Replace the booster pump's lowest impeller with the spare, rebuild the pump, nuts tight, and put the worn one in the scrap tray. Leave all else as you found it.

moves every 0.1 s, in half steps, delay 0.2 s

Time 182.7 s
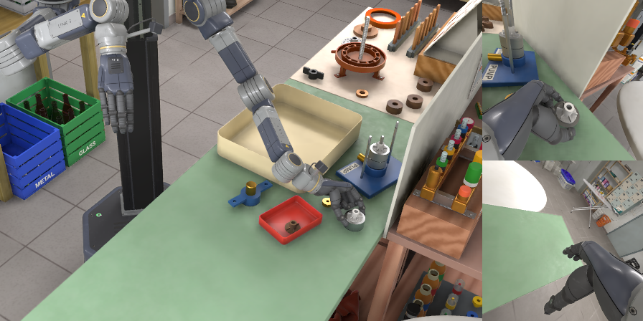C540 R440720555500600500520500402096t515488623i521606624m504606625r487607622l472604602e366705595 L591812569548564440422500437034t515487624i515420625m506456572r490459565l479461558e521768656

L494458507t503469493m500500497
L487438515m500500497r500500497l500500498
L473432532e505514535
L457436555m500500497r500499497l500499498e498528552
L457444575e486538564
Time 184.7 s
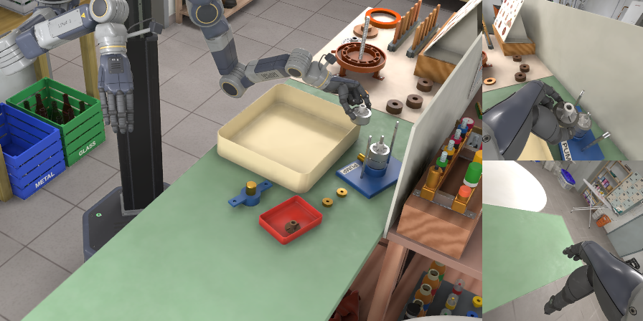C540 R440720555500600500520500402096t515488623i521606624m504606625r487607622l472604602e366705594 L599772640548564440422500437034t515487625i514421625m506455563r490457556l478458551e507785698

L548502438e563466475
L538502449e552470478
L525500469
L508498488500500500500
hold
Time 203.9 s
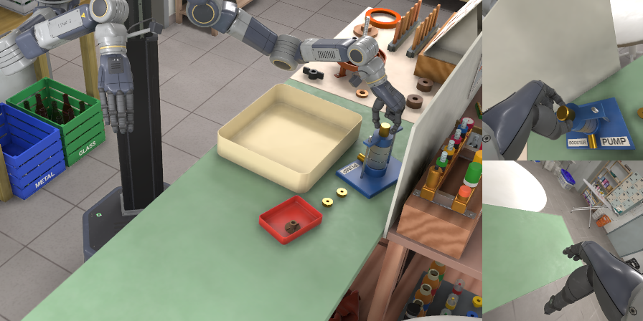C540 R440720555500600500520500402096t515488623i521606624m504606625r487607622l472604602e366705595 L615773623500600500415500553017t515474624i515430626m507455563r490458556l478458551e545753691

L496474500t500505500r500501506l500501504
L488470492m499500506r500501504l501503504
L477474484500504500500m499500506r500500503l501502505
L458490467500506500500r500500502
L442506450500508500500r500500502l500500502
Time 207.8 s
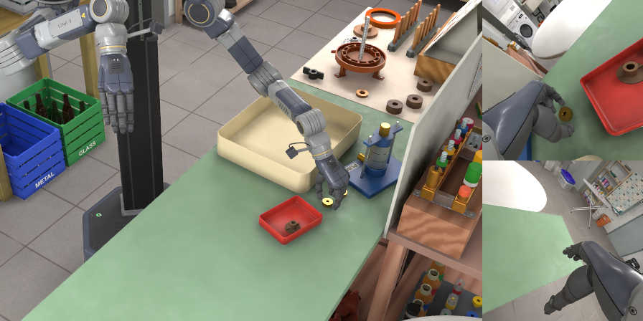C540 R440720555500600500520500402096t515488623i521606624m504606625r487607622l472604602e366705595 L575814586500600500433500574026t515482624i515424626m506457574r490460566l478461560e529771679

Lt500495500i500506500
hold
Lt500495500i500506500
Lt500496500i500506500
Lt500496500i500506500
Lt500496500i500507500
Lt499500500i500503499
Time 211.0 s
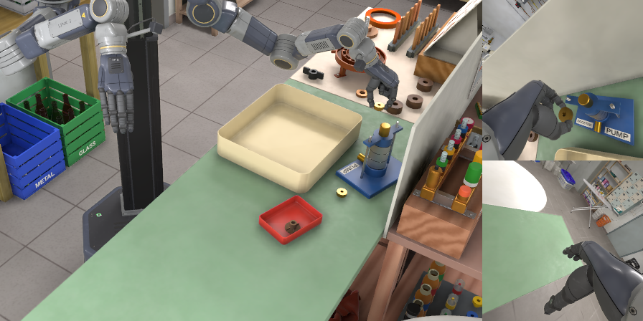C540 R440720555500600500520500402096t515488623i521606624m504606625r487607622l472604602e366705595 L613761636500600500401500514014t515473624i516435626m506455563r490457556l478458551e546752691

L532534470500488500500
L527534463501488497500
L518524472501492497500
L506508489499496498500
hold
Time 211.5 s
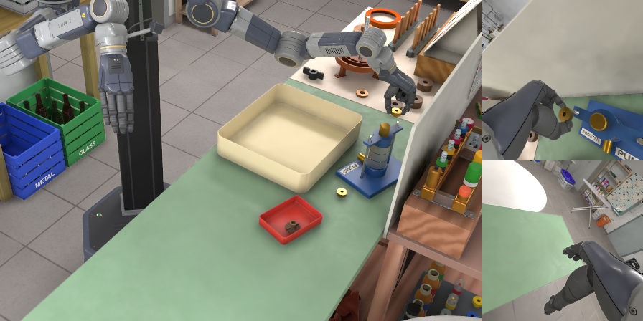C540 R440720555500600500520500402096t515488623i521606624m504606625r487607622l472604602e366705595 L626767634499600500400499501014t515473624i516435626m506455563r490457556l478458551e548747685

hold
hold
hold
hold
hold
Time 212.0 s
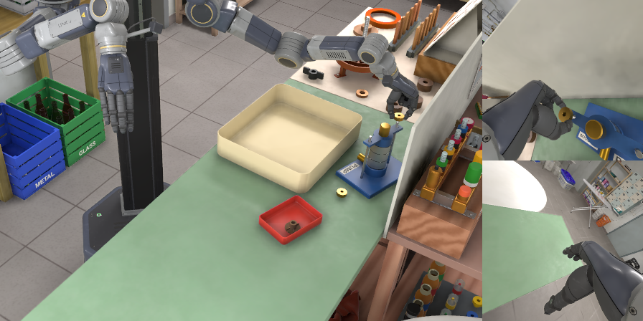C540 R440720555500600500520500402096t515488623i521606624m504606625r487607622l472604602e366705595 L627768632500600500400500499014t515473624i516435626m506455563r490457556l478458551e548747684

L496498502
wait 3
L501500502
L501506502
L499512503
L499518503
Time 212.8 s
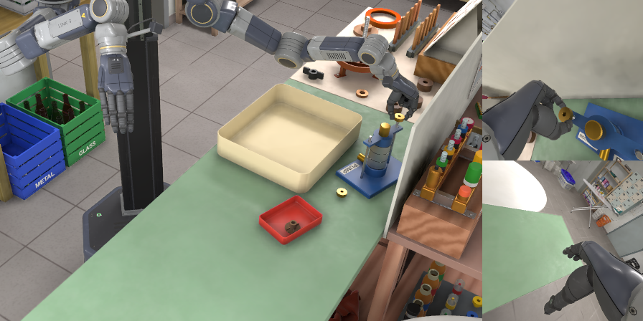C540 R440720555500600500520500402096t515488623i521606624m504606625r487607622l472604602e366705595 L627769632500600500400500499014t515473624i516435626m506455563r490457556l478458551e548747684

L499518503
L497518503500504500500
L498510501500530500500
L498500501500558500500
L499498503500570500500e500500533
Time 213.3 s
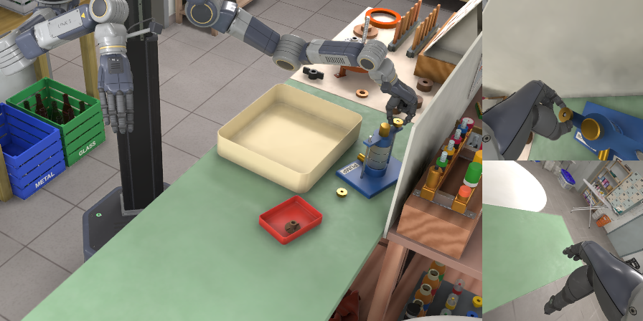C540 R440720555500600500520500402096t515488623i521606624m504606625r487607622l472604602e366705595 L627774632500600500400500504014t515474624i516435626m506455563r490457556l478458551e547749684

L499498503497568499500
L499498503497542499500
hold
L498498501500502500500
hold
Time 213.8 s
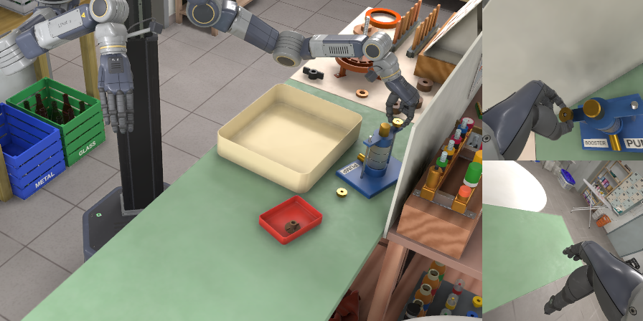C540 R440720555500600500520500402096t515488623i521606624m504606625r487607622l472604602e366705595 L627774632500600500414500551014t517475624i516436626m506455563r490457556l478458551e547750691

L497498503t500488497i501510497
L490498507t500496499i500503499
L480498509t500501500i500499500
L475498514t500504500i501500500
L475498514t500506500i501501499
L474500505t500506500i501504499
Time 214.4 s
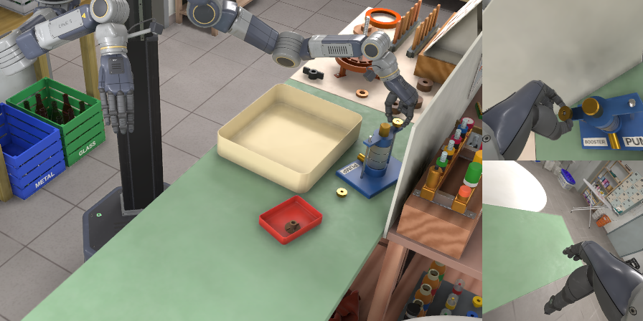C540 R441720555500600500520500402096t515488623i521606624m504606625r487607622l472604602e366705595 L626774633501600499414501552015t517473624i515430626m506455563r490457556l478458551e546751692

L472500497t500510500i501500498m500501505r500501502l501502502
L473500495t499506500m500502507r500502506l501503503
L472500497i501506498m500501509r500500505l500501504
L475498503i500508499m500500506r500501503l500501503
L479498507i500509499m500499504r500500502
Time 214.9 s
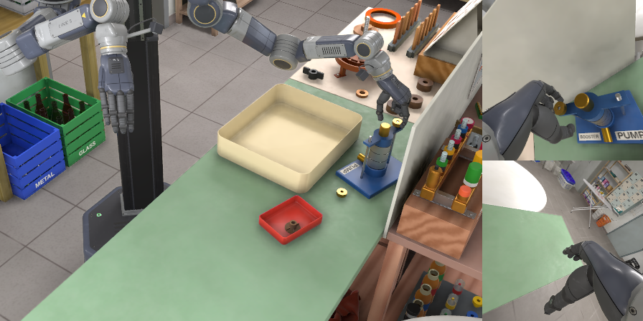C540 R441720555500600500520500402096t515488623i521606624m504606625r487607622l472604602e366705595 L621774633500600500414501552032t516484624i515416625m506457567r490459558l479460553e544755694

L485498511i499508499r500500502l500500502
L489498514i499506500r500500502l500500502
L492500517m500500501r500500502
L498500521r500500502l500500502
L506498522i499499500r500500502
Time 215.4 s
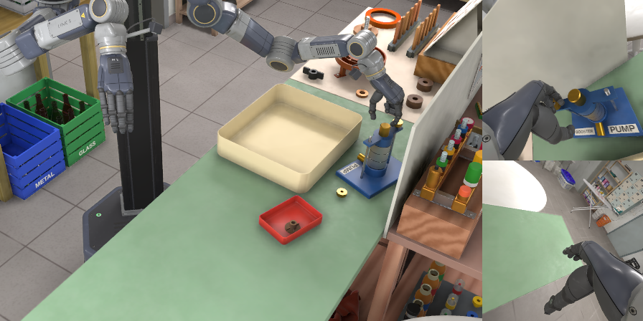C540 R440720555500600500520500402096t515488623i521606624m504606625r487607622l472604602e366705595 L616774633500600500415500552029t516484624i516425624m506456573r490459563l478461556e543757695

L509498520i498497501l501500502
L514500520t499500500i498494501r500501501
L519500518i497491501
L522500514i497488501
L524502509i497485501e511484499
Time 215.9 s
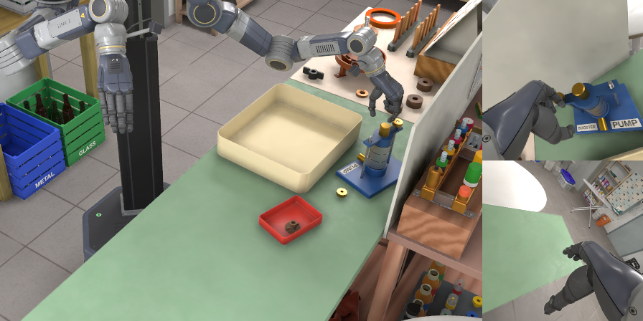C540 R440720555500600500520500402096t515488623i521606624m504606625r487607622l472604602e366705595 L617773638500600500415500552025t516484624i516432624m506456574r490459566l479461559e542758697

L522502501i498484501e512482497
L518502492i499483501
L511500486i500489500
L506496489
L499494489i501505500
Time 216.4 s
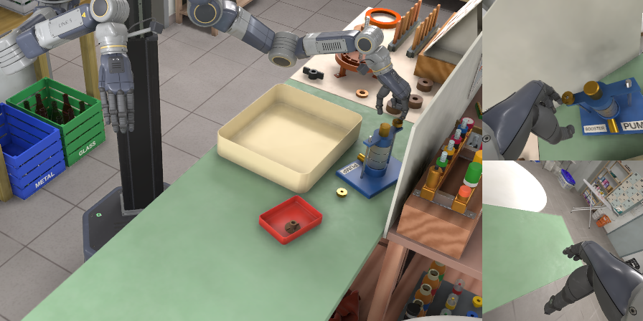C540 R441720555500600500520500402096t515488623i521606624m504606625r487607622l472604602e367705594 L623774640500600500414500552032t515484624i513418625m506456574r490460566l479461559e544754697

L497496488i501508500
L494498487
L489500485i501506500
L482500484
L476498487i502507500
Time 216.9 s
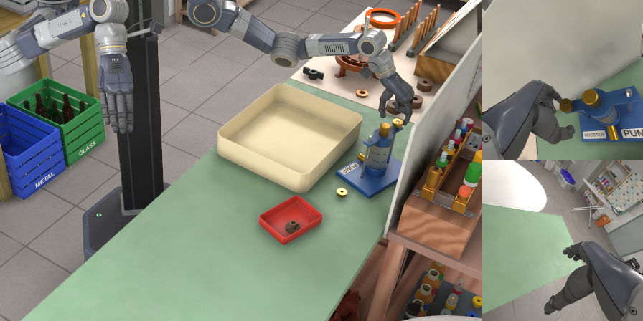C540 R440720555500600500520500402096t515488623i521606624m504606625r487607622l472604602e366705595 L624774636500600500414500551032t515484624i514418625m506456574r490460566l479461559e545753694

L473498490i502508500
L474498497i502510500
L475498503i501511499
L478498510i500510499
L484498514i500507499
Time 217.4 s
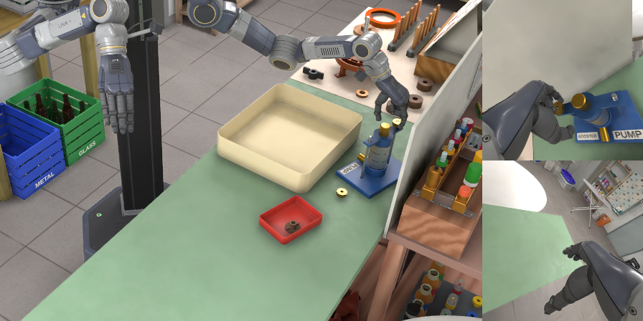C540 R440720555500600500520500402096t515488623i521606624m504606625r487607622l472604602e366705595 L620774632500600500414500552032t515484624i515417626m506456574r490460566l479461559e544755694

L491500513i499503500
L493500514i499500500
L497498517i499498500
L505498520i499496500
L509498520i499495501
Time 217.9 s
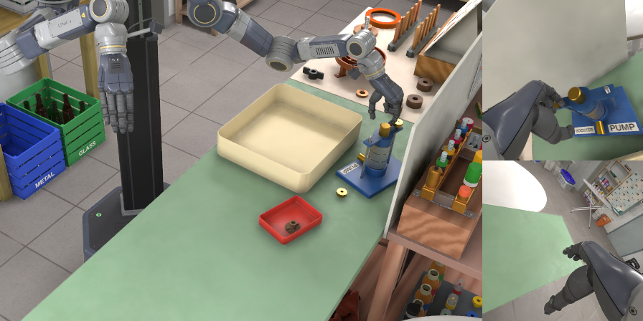C540 R440720555500600500520500402096t515488623i521606624m504606625r487607622l472604602e366705595 L616774635500600500414500552026t515484624i516429625m506456574r490460566l479461559e542758696

L514498520i498493501
L520500519i498490501
L524500513i498487501
L525502506i497484501
L522502499i498483501
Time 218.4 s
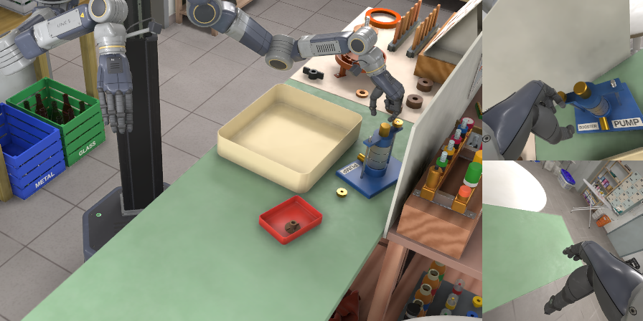C540 R440720555500600500520500402096t515488623i521606624m504606625r487607622l472604602e366705595 L617774638500600500415500552025t515484624i516432624m506456574r490460566l479461560e542757697

L518502492i498482501
L512500488i499487500
L505498487i500494500
L501496488i501505500
L497494488i502509500e506490495
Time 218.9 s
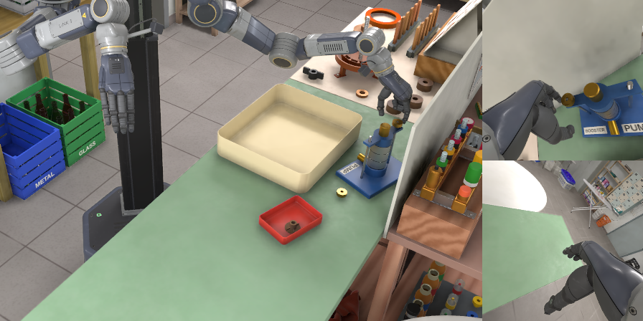C540 R441720555500600500520500402096t515488623i521606624m504606625r487607622l472604602e366705595 L624774639500600500414500552034t515484624i513414625m506456574r490460566l479461560e544754695

L492496488i501509500
L490500487
Li501506500
L491498495i502507500
Li502508500
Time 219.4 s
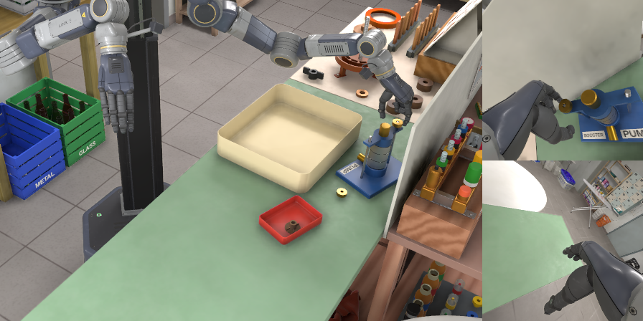C540 R441720555500600500520500402096t515488623i521606624m504606625r487607622l472604602e366705595 L624774635500600500414500551032t515484624i513418625m506456574r490460566l479461560e545753694

L493498499
Li502510499
Li502510499
Li502511499
Li502511499
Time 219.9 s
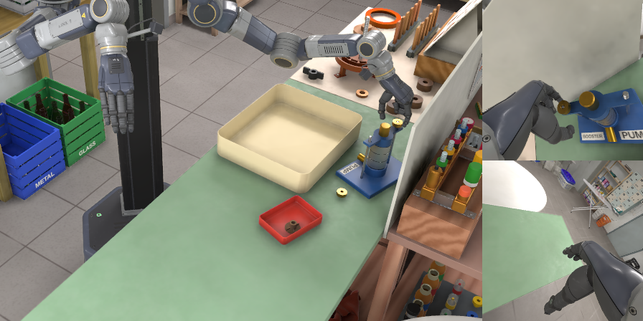C540 R441720555500600500520500402096t515488623i521606624m504606625r487607622l472604602e366705595 L623774635500600500414500551032t515484624i514418626m506456574r490460566l479461560e545753694

Li502512499
hold
Li502513499
Li502514499
hold
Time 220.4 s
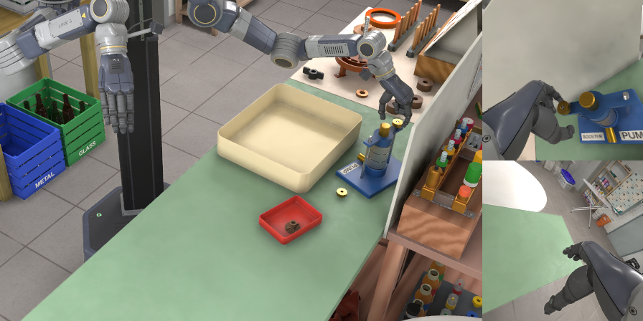C540 R441720555500600500520500402096t515488623i521606624m504606625r487607622l472604602e366705595 L624774634500600500414500551031t515484624i515419625m506456574r490460566l479461560e545753694

Li501514499
Li501515498
hold
L485498500i501516498
L477498498
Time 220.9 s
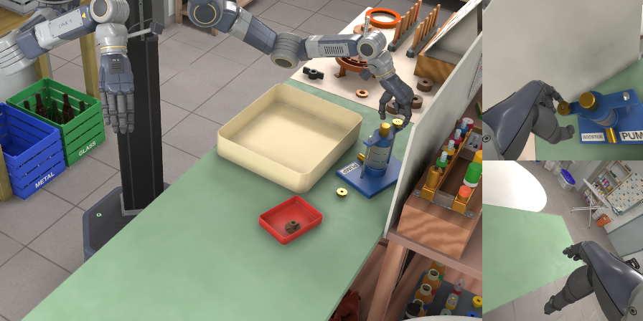C540 R441720555500600500520500402096t515488623i521606624m504606625r487607622l472604602e366705595 L624774634500600500414500551031t515484624i515420626m506456574r490460566l479461560e545753694

L470498496i502517498
L469498499i502518498
L472498506i501518497
L477498513i500510498
L483500510i499494501
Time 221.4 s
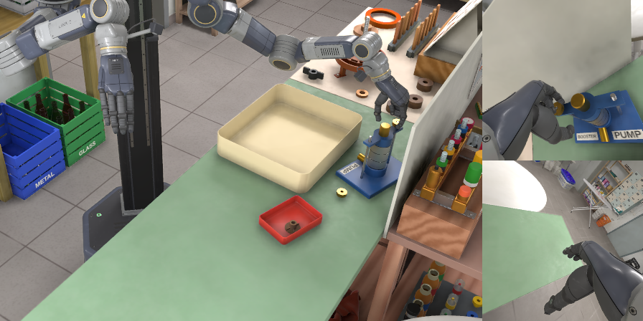C540 R440720555500600500520500402096t515488623i521606624m504606625r487607622l472604602e366705595 L619774632500600500415500552027t515484624i517427625m506456574r490460566l479461560e544755694

L487502510i498488502
L492500512i498487502
L494498516
L500496520
L506498523i499496500
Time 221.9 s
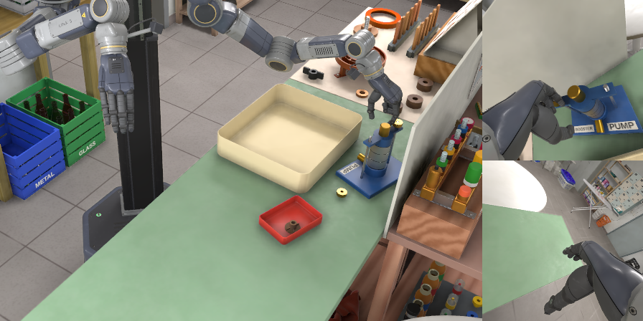C540 R441720555500600500520500402096t515488623i521606624m504606625r487607622l472604602e366705595 L615774635500600500414500551027t515484624i516428625m506456574r490460566l479461560e542758696

L515498522i499496500
L520500519i499495500
L523500516i498492500
L524500509i498490500
L522500501i498489500
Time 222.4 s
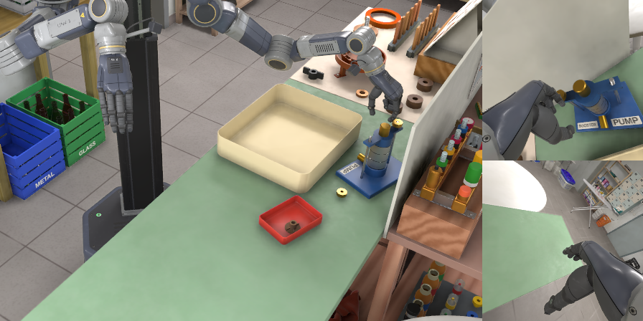C540 R440720555500600500520500402096t515488623i521606624m504606625r487607622l472604602e366705595 L616774639500600500415500552027t515484624i516428625m506456574r490460566l479461560e542758698

L520500495i499489500
L513500490
L508496490
L503496488i501502501
L500498485i501505500
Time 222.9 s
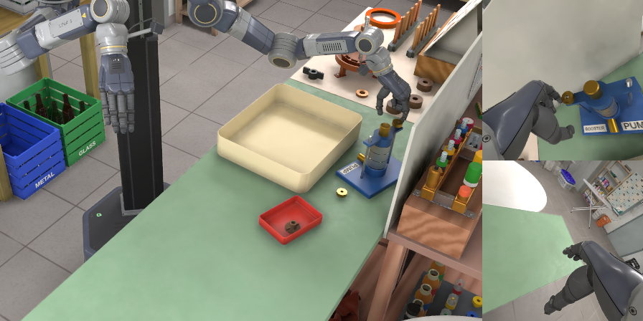C540 R441720555500600500520500402096t515488623i521606624m504606625r487607622l472604602e366705594 L623774640500600500414500552033t515484624i514416625m506456574r490460566l479461560e544755696

L495498485i501506500
L488498484i501506500
L481498482i501507500
L476498482i502508500e500502500
L473498488i502510500
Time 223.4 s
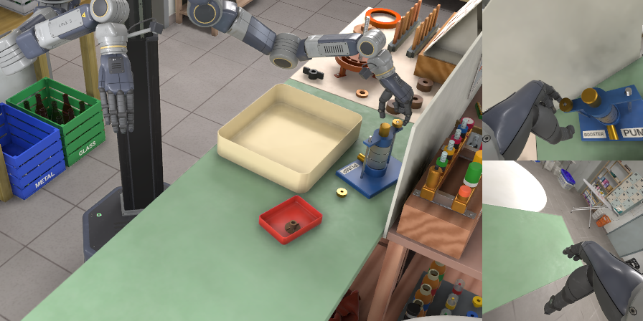C540 R441720555500600500520500402096t515488623i521606624m504606625r487607622l472604602e366705595 L624774636500600500414500551032t515484624i514417625m506456574r490460566l479461560e545754694

L472498496i502513500
L472498502i502514499
L476498509i501513499
L483498515i500508499
L486500513i499499500
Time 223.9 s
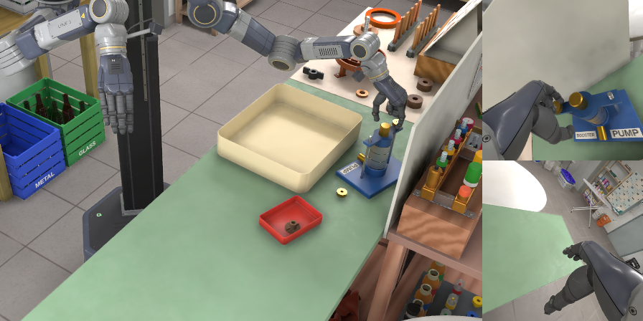C540 R440720555500600500520500402096t515488623i521606624m504606625r487607622l472604602e366705595 L618774632500600500415500552030t515484624i516423626m506456574r490460566l479461560e543756694

L491500513i499494500
L494498516i499493501
L500498520
L508498523i499496500
L515500522i499496500
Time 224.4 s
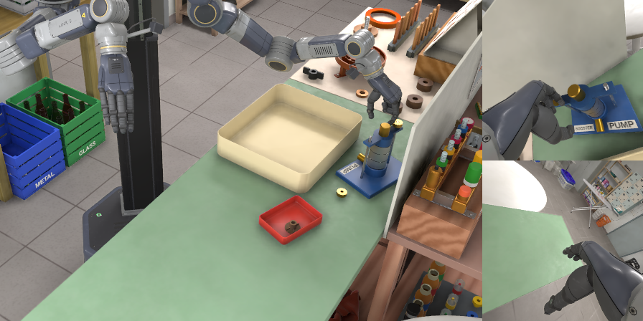C540 R440720555500600500520500402096t515488623i521606624m504606625r487607622l472604602e366705595 L615774636500600500414500552028t515484624i516425625m506456574r490460566l479461560e542758697

L518500520i498494500
L522500514i498492501
L524500509i498490501
L522502501i498489501
L520502495i499489500
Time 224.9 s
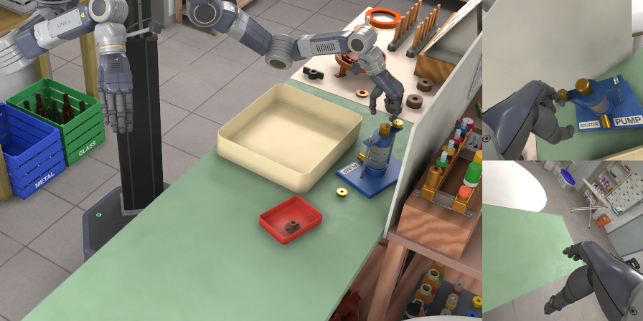C540 R440720556500600500520500402096t515488623i521606624m504606625r487607622l472604602e366705595 L618774641500600500414500552027t515484624i515428625m506456574r490460566l479461560e542757698

L513500490
L510496489
L503496488i501500500
L499496487i501504500
L495496485i501506500
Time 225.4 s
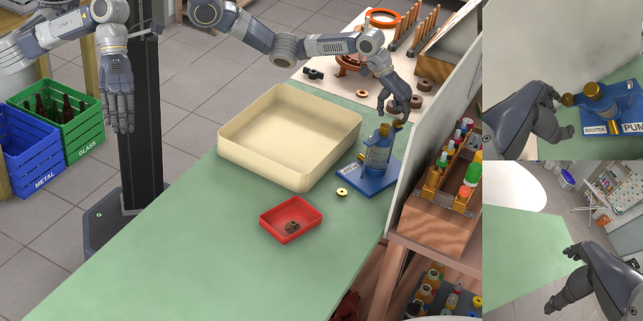C540 R441720555500600500520500402096t515488623i521606624m504606625r487607622l472604602e366705595 L624775639500600500414500552033t515484624i514416625m506456574r490460566l479461560e544754696

L490498483i501507500
L488498488i501507500
Li502508500
Li502509500
Li502511500
